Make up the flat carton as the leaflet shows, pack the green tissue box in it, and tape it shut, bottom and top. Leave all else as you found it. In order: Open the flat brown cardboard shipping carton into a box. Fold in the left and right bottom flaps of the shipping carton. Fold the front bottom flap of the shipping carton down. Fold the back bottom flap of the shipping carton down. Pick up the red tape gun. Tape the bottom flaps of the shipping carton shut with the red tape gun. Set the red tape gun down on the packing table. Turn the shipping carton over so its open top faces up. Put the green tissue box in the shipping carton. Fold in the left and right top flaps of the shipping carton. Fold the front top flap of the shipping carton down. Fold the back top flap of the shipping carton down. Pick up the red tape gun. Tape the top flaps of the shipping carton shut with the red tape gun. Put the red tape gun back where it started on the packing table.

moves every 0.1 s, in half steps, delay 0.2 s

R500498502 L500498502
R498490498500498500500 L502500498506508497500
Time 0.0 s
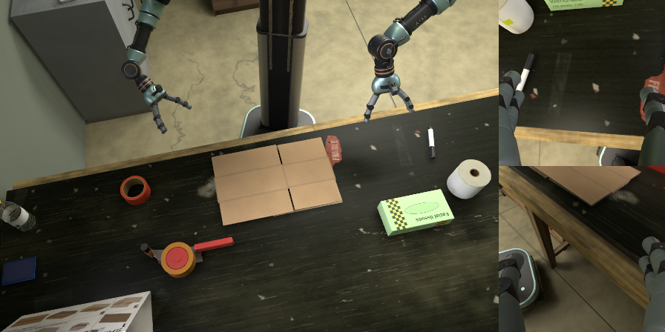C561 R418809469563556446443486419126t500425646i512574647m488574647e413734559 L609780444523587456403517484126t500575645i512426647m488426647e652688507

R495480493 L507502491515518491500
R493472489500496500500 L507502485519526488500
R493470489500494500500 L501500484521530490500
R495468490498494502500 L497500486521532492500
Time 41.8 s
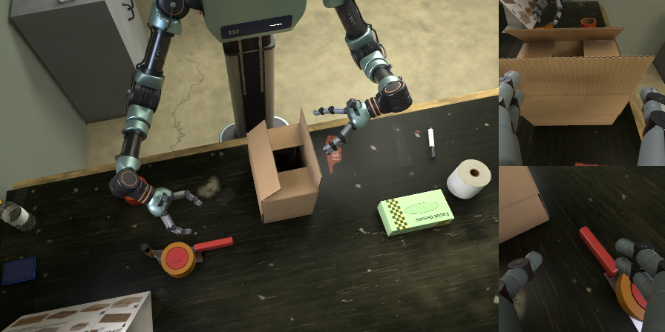C561 R437794361572565476466503406076t500449646i512541647m488542647e402755454 L550762418413547485487507599126t500575646i512426647m488426647e595765500

R399520531510506525500t500509500i500490500m500489500 L502492500
R401516533510506525500t500509500i500495500m500495500 L502492500
R401514533510504523500t500511500i500496500m500496500 L502494500500502500500
R398512535510504523500t500512500i500498500 L500494502
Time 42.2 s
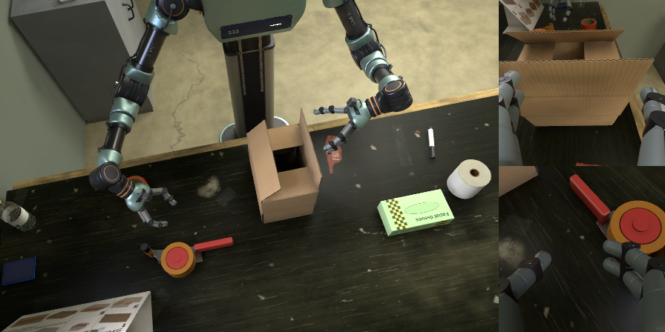C561 R416799367558578478461503408054t500459646i512530647m488530647e393751459 L550761417413547485487507599126t500575646i512426647m488426647e595764499

R398512537510506525500t500504499i500495499m500494499 L500492502
R400508537510506525500t500501500i500499500m500499500 L502492502
R398504539512506525500t500504499i500497499m500497499 L502492500
R400502539512506523500t500514497i500492498m500492498 L502494500
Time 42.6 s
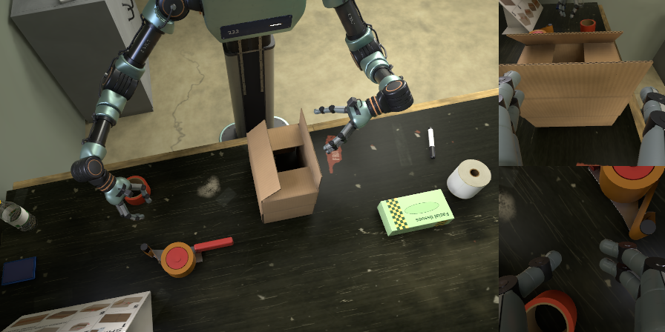C561 R394802374543589483457503410042t500467645i512526646m488526646e384746463 L550760417413547486487506599126t500575646i512426647m488426647e595764498

R402500541510506523500t500503500i500502500m500501500 L502494500
R404498542510506525500 L502494500
R404494542512504525500 L502492502
R404494544512504525500i500502501 L502492502
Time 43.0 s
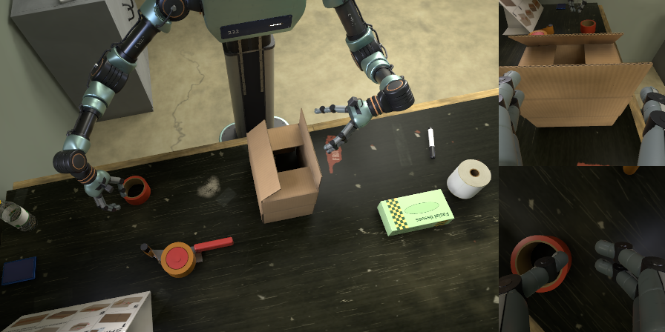C561 R372803383526596488452503412035t500473645i512525646m488525646e378740466 L550759417413547486487506599126t500575646i512426647m488426647e596764497

R404492544510506525500 L502492500
R402496545512506525500m500501500 L502494500
R402498545512506525500 L502494502
R433498532508504519500 L502494502
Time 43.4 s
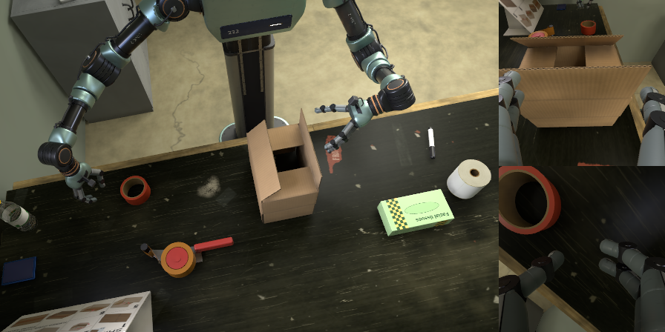C561 R351802392509600496449501414039t500471645i512528647m488527646e373734469 L550757416413547486487506599126t500575646i512426647m488426647e596763497

R470496515
hold
L502500502
hold
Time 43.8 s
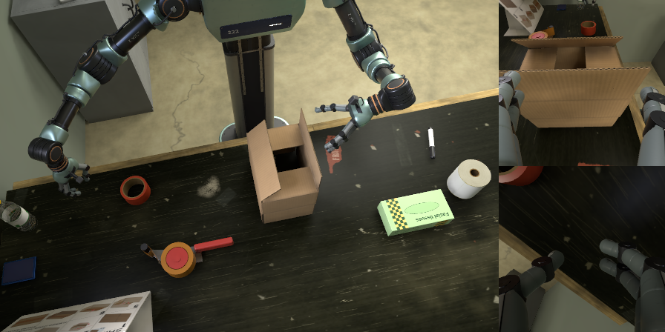C561 R341803396501600500447500415039t500471645i512528647m488528646e372733469 L550757416413547486487506599126t500575646i512426647m488426647e596763496

hold
hold
R504498502 L502498504
hold
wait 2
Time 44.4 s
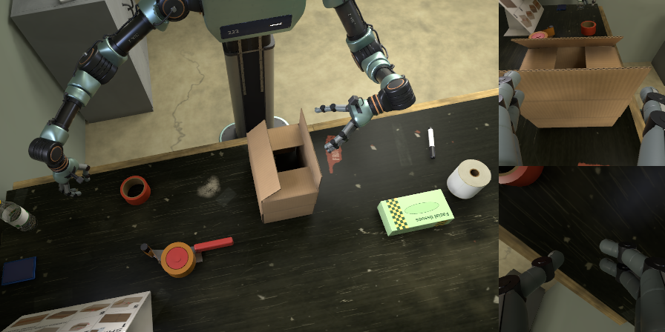C561 R342803396501600500447500415039t500471645i512528647m488528646e372733469 L550757416413547486487506599126t500575646i512426647m488426647e596763497

B499500502
B495499512
B489497527
B482495543
B475493557
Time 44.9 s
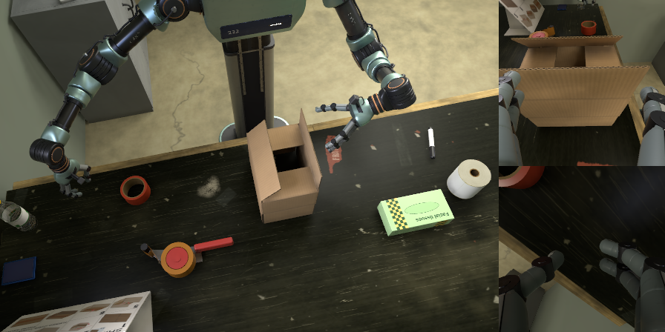C561 R344803393501600500449501414039t500471645i512528647m488528646e374733466 L552757418413547484485506599126t500575646i512426647m488426647e596763502

B471492567
B470491570
B471491569
B474492562
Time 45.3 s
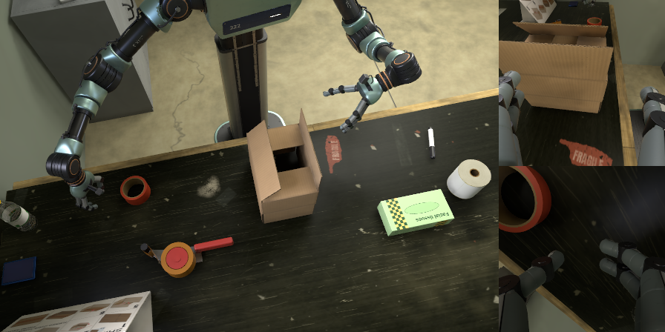C561 R363802380501600500464500407039t500471645i512528647m488528646e380733456 L564757440417547469469507595126t500575646i512426647m488426647e593763532

B479494552
B485496538
B492498520
B497498511
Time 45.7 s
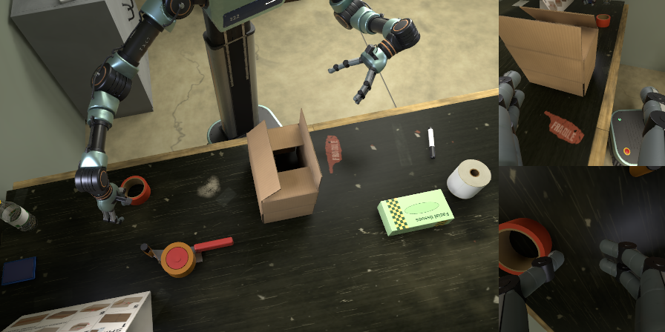C561 R385803369501600500481500402039t500471645i512528647m488528646e388733447 L572757463424547456453507588126t500575646i512426647m488426647e586763555

B499497517
B497495533
B496492549
B494490561
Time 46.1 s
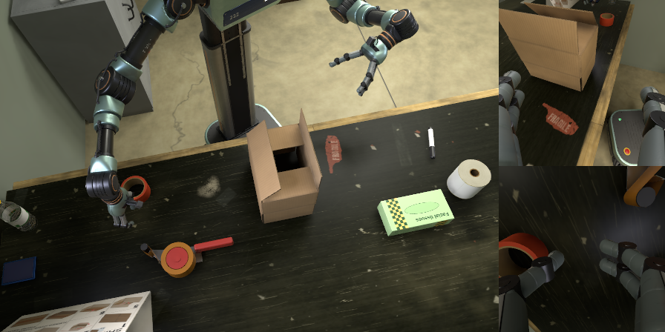C561 R393803365501600500486501401039t500471645i512528647m488528646e392733442 L575757468426547452448506585126t500575646i512426647m488426647e583763562

B494489568
B493489569
B494489567
B495491558
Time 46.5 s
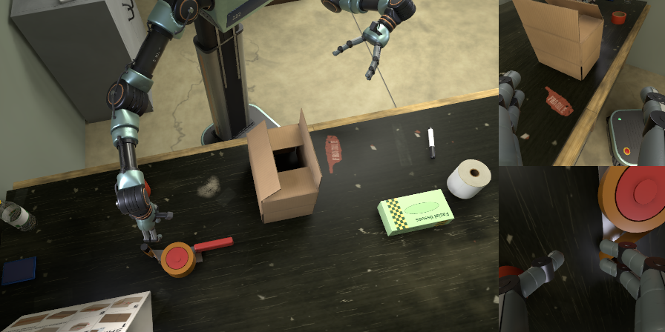C561 R421802352501600500504500400039t500471645i512528647m488528646e408733427 L581757486436547439434507575126t500575646i512426647m488426647e572763581

B496493546
B497495531
B499498513
R498496504
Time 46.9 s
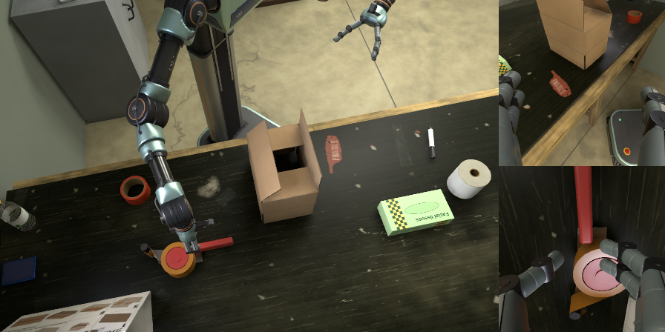C561 R448803344500600501520501402039t500471645i512528647m488528646e421733418 L585757502446547430423506563126t500575646i512426647m488426647e563763593

hold
hold
hold
hold
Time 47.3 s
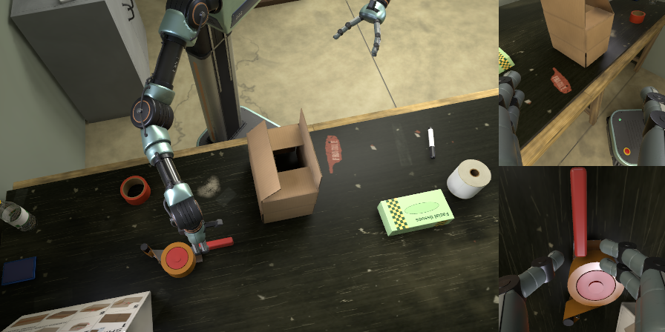C561 R450803344500600501521500402039t500471645i512528647m488528646e421733417 L585757503447547429422506562126t500575646i512426647m488426647e563763593

R494528503500504500500
R488558503500506500500
R490568503
R494560501498502500500
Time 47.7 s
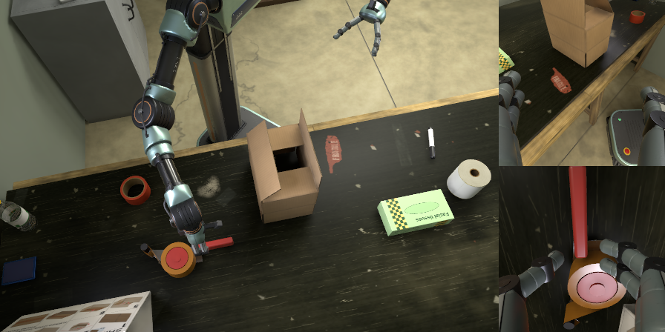C561 R449809344500600501519501402039t500471645i512528647m488528646e424736418 L585757503447547429422507562126t500575646i512426647m488426647e563763593

R498552502498502500500
R500548504
R500528504
R500510504
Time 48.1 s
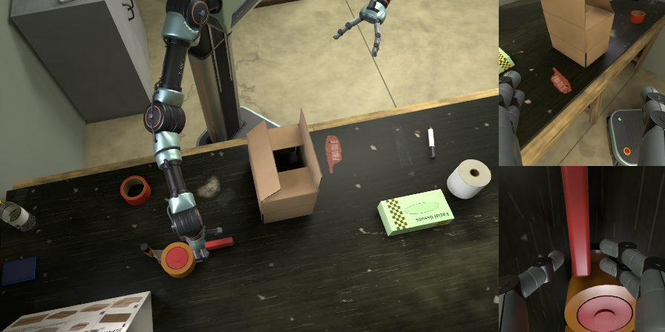C561 R448821344501600501517501402039t500471645i512528647m488528646e431740418 L585757503447547429422506562126t500575646i512426647m488426647e563763593

hold
hold
Rt500504500i500496500m500496500
Ri500495500
Rt500504500i500495500m500496500
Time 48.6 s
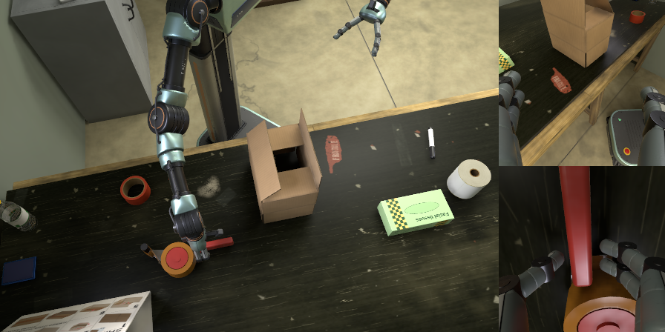C561 R448823344501600500518500402039t500471645i512527647m488528646e431741419 L585757503447547429422506562126t500575646i512426647m488426647e563763593

Rt500504500i500495500m500496500
Rt500504500i500495500m500496500
Rt500504500i500495500m500496500
Rt500504500i500495500m500496500
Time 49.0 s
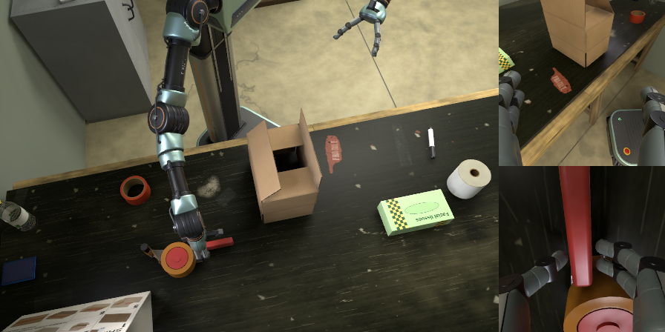C561 R448823344501600500518500402028t500477645i512522647m488523646e431741419 L585757503447547429422506562126t500575646i512426647m488426647e563763593

Rt500504500i500495500m500496500
Rt500504500i500495500m500496500
Rt500499500i500499499m500496500
Ri500500499m500499500
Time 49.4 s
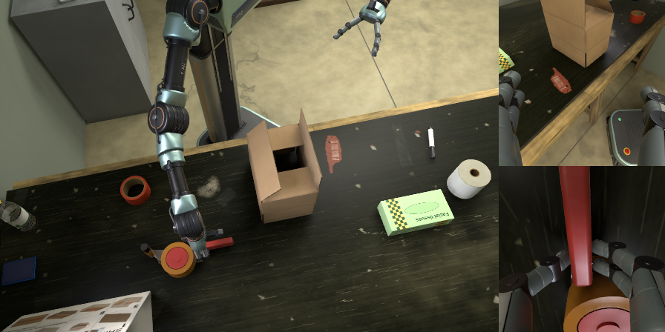C561 R448823344501600500517500402020t500481645i512517647m488518646e431741419 L585757503447547429422506562126t500575646i512426647m488426647e563763593

Rt500511496i500490496m500493497
Rt500522491i500483494m500486495
Rt500529485i500477490m500480491
R501496506t500527486
R510494525500506500500
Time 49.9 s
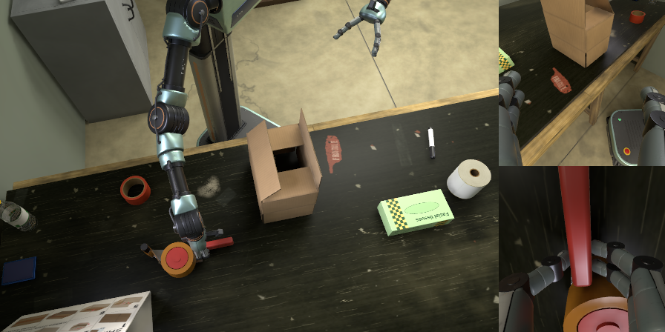C561 R448823344501600500517500402016t500482645i512515646m488516646e431741419 L585757503447547429422506562126t500575646i512426647m488426647e563763593

R520492546500512500500
R525492560500516500500t500526487m500480491
R526494563500518500500
R526498563500516498500
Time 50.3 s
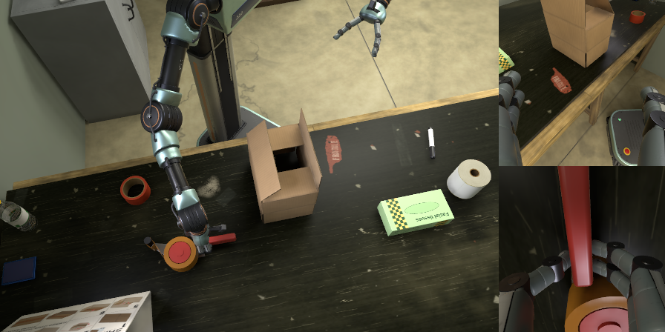C561 R452822351500600500511500401016t500483644i512515646m488516646e422742423 L585757503447547429422506562126t500575646i512426647m488426647e563763593

R523498556500514498500
R513498535502510500500
hold
hold
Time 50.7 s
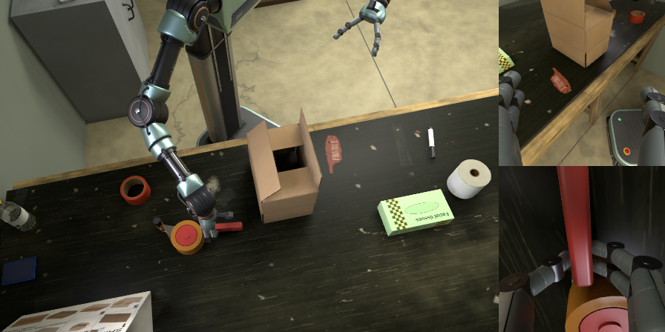C561 R456823362500600500501500400016t500483645i512515646m488516646e415741426 L585757503447547429422506562126t500575646i512426647m488426647e563763593

hold
hold
hold
hold
R498496500
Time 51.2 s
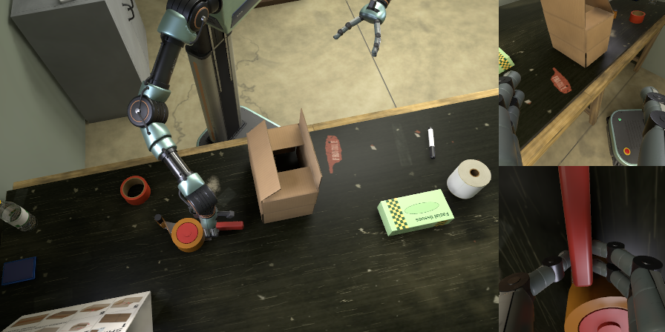C561 R456823362501600501500501400016t500483645i512515646m488516646e415741426 L585757503447547429422506562126t500575646i512426647m488426647e563763593

hold
R500496502
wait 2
Rt500514494i500488496m500489496
Rt500499500i500499500m500499500
Rt500499500i500501500m500501500
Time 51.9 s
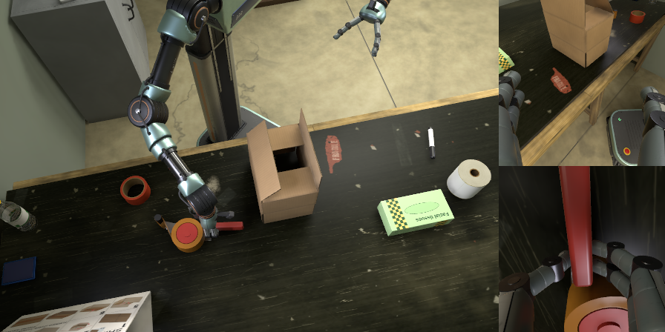C561 R456823362500600501500501400016t500483645i512516646m488516646e415741426 L585757503447547429422506562126t500575646i512426647m488426647e563763593

Rt500498500i500503500m500503500
Rt500498500i500504500m500504500
Rt500493500i500510500m500508500
Rt500491500m500509500
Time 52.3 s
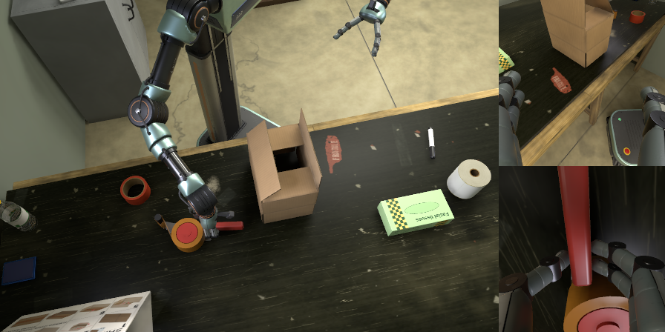C561 R456822362500600501500501400022t500479645i512518647m488519646e415741426 L585757503447547429422506562126t500575646i512426647m488426647e563763593

Rt500494500i500507500
Rt500497500
hold
R498478502
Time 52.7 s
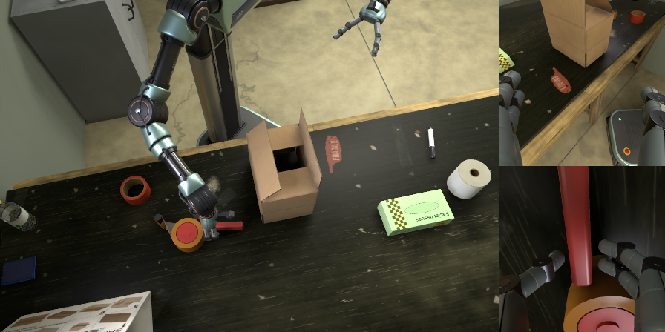C561 R456822362500600501500501400038t500472645i512527647m488527646e415741426 L585757503447547429422506562126t500575646i512426647m488426647e563763593

R498446502
R498422502
R498414504
R500432504
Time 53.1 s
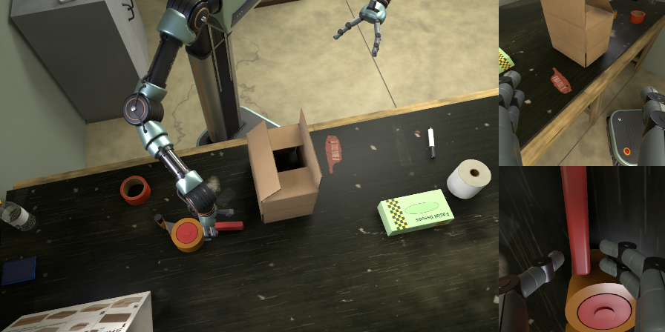C561 R456813362500600500500500400039t500471645i512527647m488528646e411733424 L585757503447547429422506562126t500575646i512426647m488426647e563763593

R500464504
hold
hold
hold
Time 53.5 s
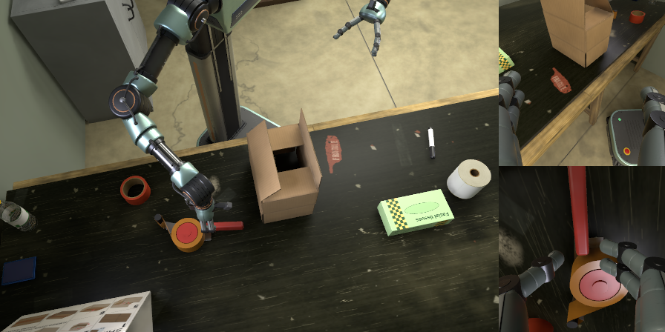C561 R456805362500600500500500400039t500471645i512527647m488528646e407724421 L585757503447547429422506562126t500575646i512426647m488426647e563763593

hold
hold
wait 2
R500494502 L500494502
R500480504e500484500 L500482502e500482498
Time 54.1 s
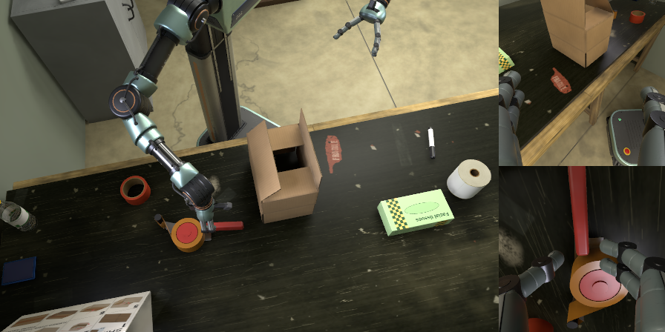C561 R456805362500600501500501400039t500471645i512527647m488528646e407724421 L585757503447547429422506562126t500575646i512426647m488426647e563763593

R500462504e500464500 L500464504e500464498
R498448504e498450500 L498450504e502454498
R498446504e498448498 L498448504e504456498
R498448502e498450498 L500450504e504456498
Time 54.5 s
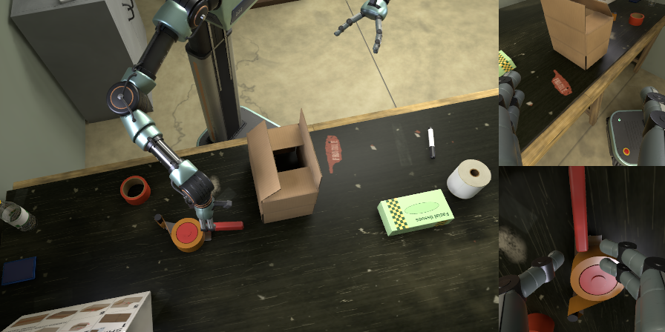C561 R457798362501600500500500400039t500471645i512527647m488528646e407717420 L585750503447547429422506562126t500575646i512426647m488426647e563757593

R500458502e500462500 L500458502e500458498
R500472504e505480507 L500472502e494464497
hold
hold
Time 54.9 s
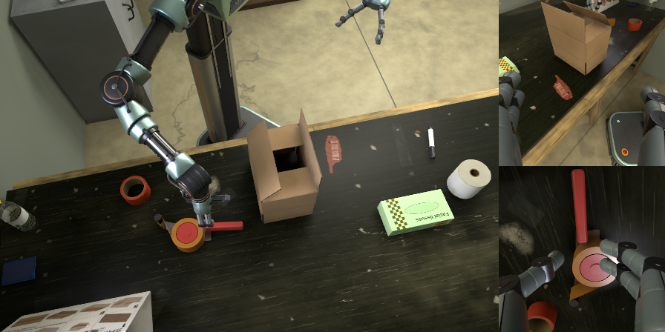C561 R456790362501600500500500400039t500471645i512528647m488528646e407709420 L585742503447547429422506562126t500575646i512426647m488426647e563749593

hold
hold
hold
R498496502 B500500498
B501502487
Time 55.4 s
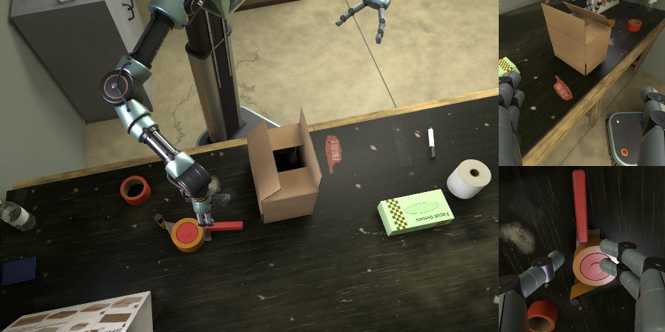C561 R456790362501600501500501400039t500471645i512527647m488528646e407709421 L585742503447547429422506562126t500575646i512426647m488426647e563748593

B502505470
B502508452
B503510441
R500496504 B503511434
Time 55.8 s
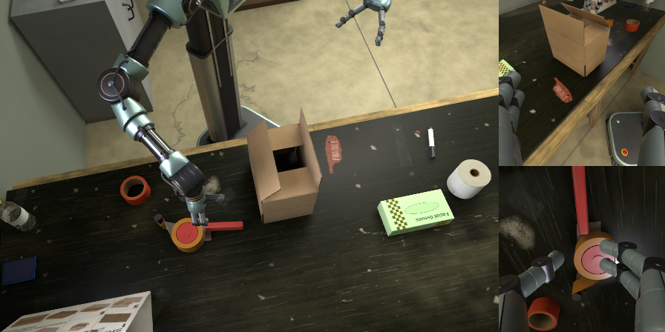C561 R447790364500600501494501400039t500471645i512528647m488528646e399709427 L584742497443547432426506567126t500575646i512426647m488426647e568748587

B504511432
B503510436
B503508447
B502506462
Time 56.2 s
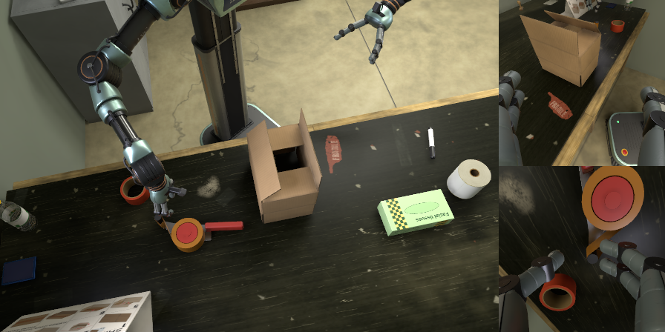C561 R418790374501600500475501403039t500471645i512528647m488528646e383709446 L578742479431547444440506580126t500575646i512426647m488426647e579748570

B501503479
B503501489
B509500482
B518500466
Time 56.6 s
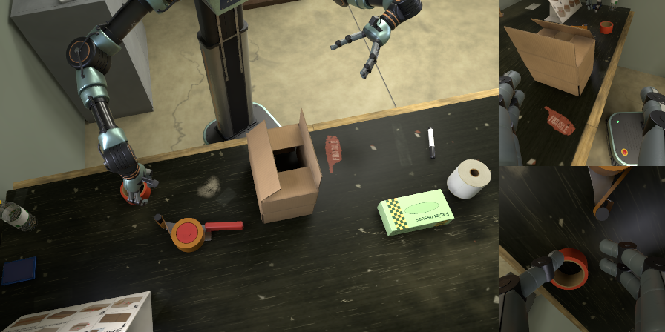C561 R404790382501600500466501406039t500471645i512528647m488528646e377709454 L573742471426547451448506585126t500575646i512426647m488426647e582748562

B526501450
B531501439
B534501432
B535500431
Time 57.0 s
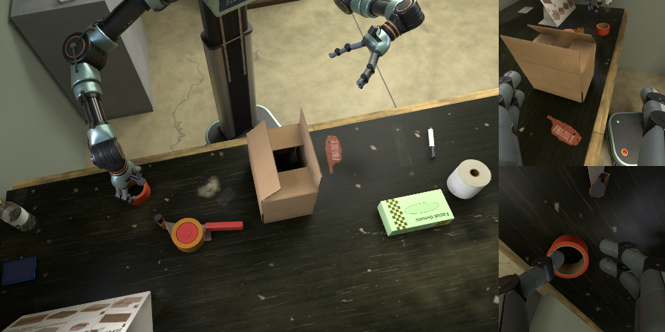C561 R390789385501600500456500410039t500471645i512528647m488528646e372709460 L569742455421547460458507590126t500575646i512426647m488426647e589748540

B531500439
B526500448
B518501464
B509500481
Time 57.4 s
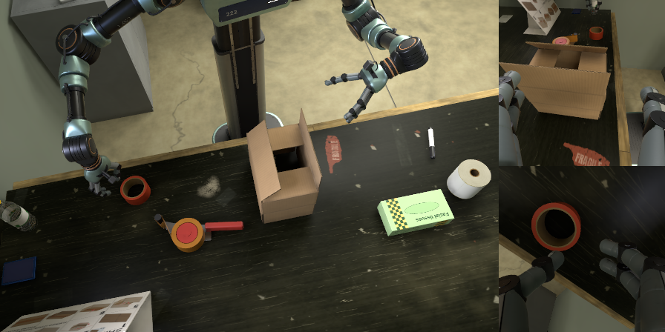C561 R369790391501600500440501420039t500471645i512527647m488528646e365708469 L558742426415547476476506597126t500575646i512426647m488426647e593748510

hold
hold
hold
hold
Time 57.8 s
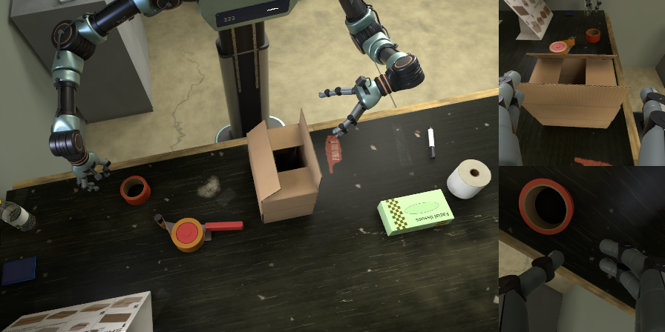C561 R364790395501600500436501423039t500471645i512528647m488528646e363708471 L553742420414547480480506598126t500575646i512426647m488426647e594748504

hold
hold
hold
hold
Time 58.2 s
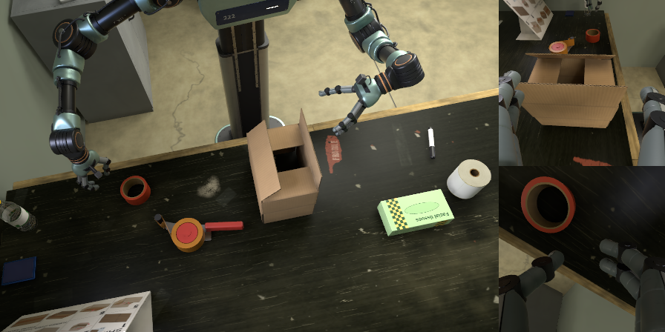C561 R364790395501600500436501423039t500471645i512528647m488528646e364709471 L553742420414547480480506598126t500575646i512426647m488426647e593748504

hold
hold
R544510506499492488500 L500506500
R588522508500484476500 L500514498500502500500
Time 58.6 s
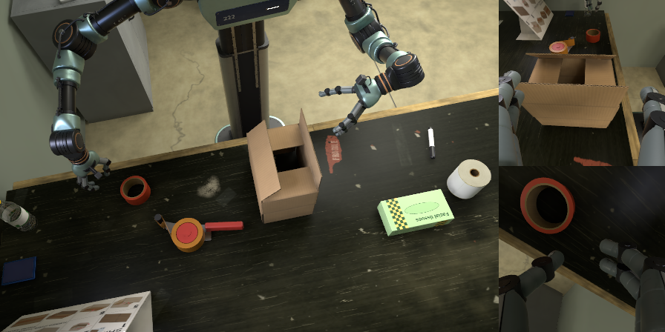C561 R364790395501600500436501423039t500471645i512528647m488528646e364709471 L553742421414547480480507598126t500575646i512426647m488426647e593748504

R608524508499482472500 L498516500
R608520506499482472500 L500516500
R612516508497480470500 L500518500500502500500
R610510508497480470500 L498516500
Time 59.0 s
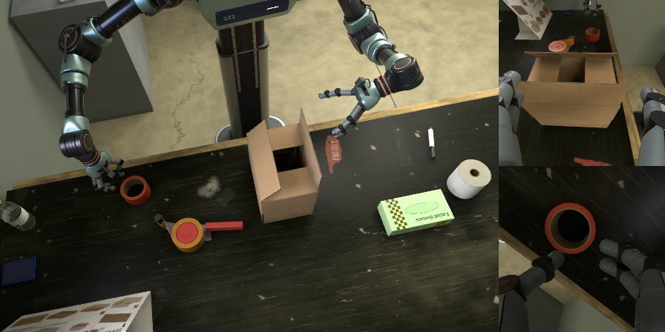C561 R381794395517599500445510417039t500471645i512528647m488528646e368718473 L553744420414547480481506598126t500575646i512426647m488426647e591749504

R610504508495480471500 L498516500
R612498506495478471500 L498516500500502500500
R612492506493478471500 L498516500
R610486506493480469500 L498516500
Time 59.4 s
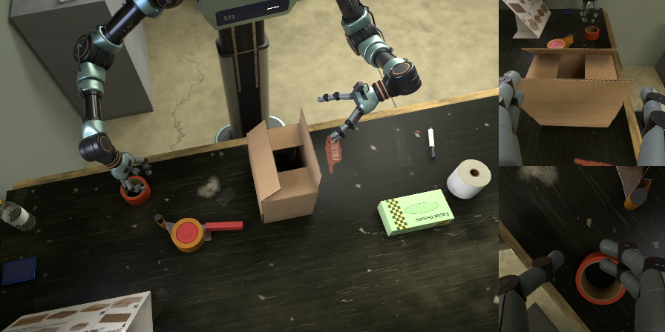C561 R405796396537593501461517409039t500471645i512528647m488528646e374728473 L552748419414547481482506598126t500575646i512426647m488426647e589750503

R608480508491480469500 L500516500500502500500
R608474506489478471500 L498516500
R606470508489478471500 L498516500
R606466508489478471500 L498518500500502500500
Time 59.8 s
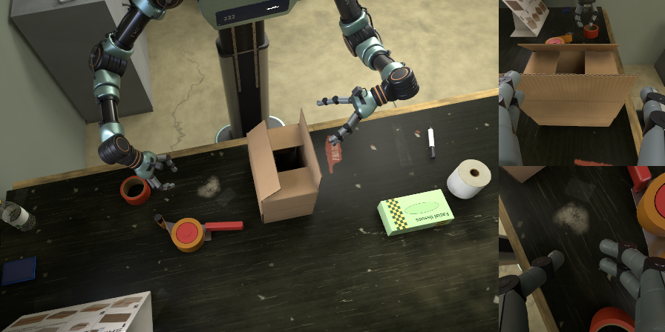C561 R429793397555583503479517404039t500471645i512528647m488528646e382737473 L552752419413546483484506598126t500575646i512426647m488426647e587751502

R604460509487480471500 L498516500
R600456509487480471500 L498514498
R597452511487480471500 L498516500
R595446513485478470500 L498516500500502500500
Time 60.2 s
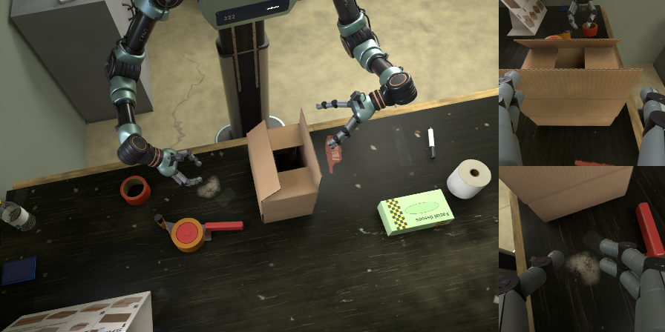C561 R451786398571570506498510401039t500471645i512528647m488528646e392745472 L551756418413546484485506599126t500575646i512426647m488426647e585752502

R591442514483480470500 L498516500
R589440516483480470500 L498514498500502500500
R587440516483482470500 L498516500498502498500
R587444518482482472500 L496516500
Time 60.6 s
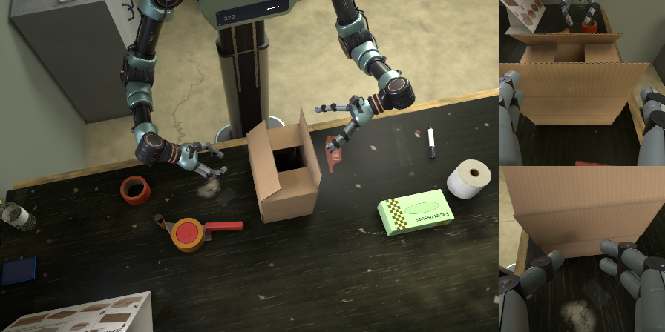C561 R471774400583555510514498401039t500471645i512528647m488528646e403751470 L551760417413546485486506599126t500575646i512426647m488426647e583753501

R587460518486486479500 L496516500500502500500
R583478518491490485500 L498514500
R553490513 L500508500
R522496506498498498500
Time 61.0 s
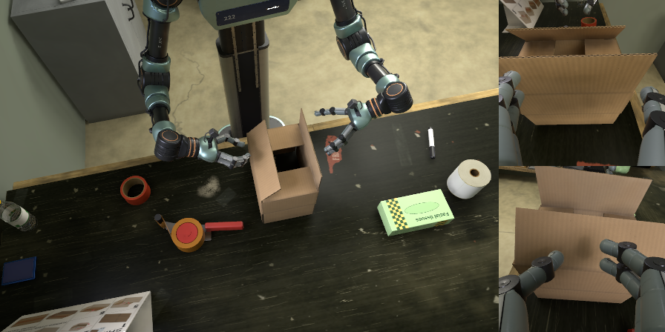C561 R490764403590541515523483404039t500471645i512528647m488528646e418756470 L550763417413546486487507599126t500575646i512426647m488426647e582753500

hold
hold
hold
hold
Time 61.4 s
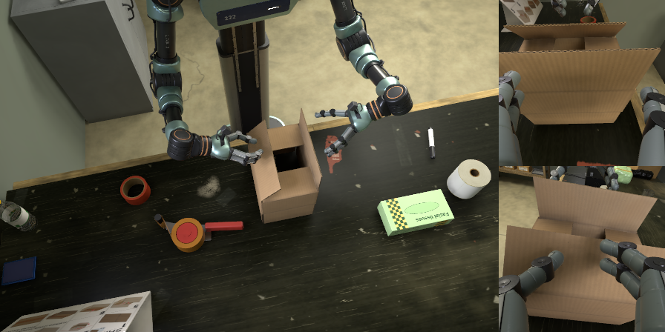C561 R495764404590540516525482405039t500471645i512528647m488528646e421757470 L550764417413547486487507599126t500575646i512426647m488426647e581753500

hold
R498500502
hold
L498498502
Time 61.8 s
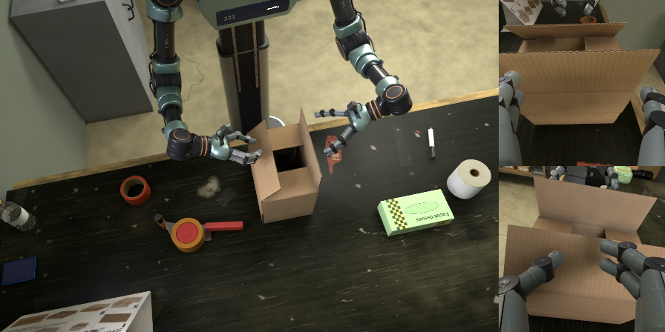C561 R495764404590540516525482405039t500471645i512528647m488528646e421757470 L550764417413547486487506599126t500575646i512426647m488426647e581753500

hold
hold
R516508505500500498500 L496498502
R529518509501500494500 L492498501
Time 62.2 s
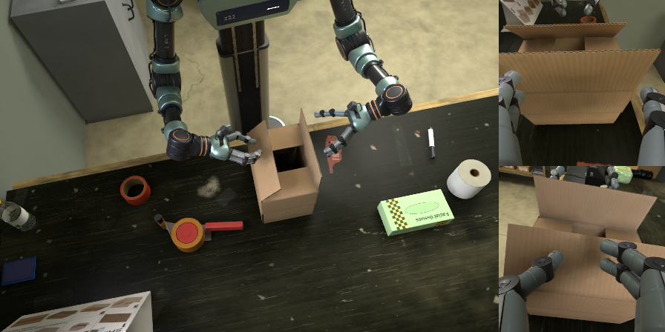C561 R495764404590540516525482405039t500471645i512528647m488528646e421757470 L550764417413547486487506599126t500575646i512426647m488426647e581753500

R535526509501500492500 L488498501
R532528507501500490500 L488498501
R524534506501500490500 L488498501
R516542505501500488500 L488498501
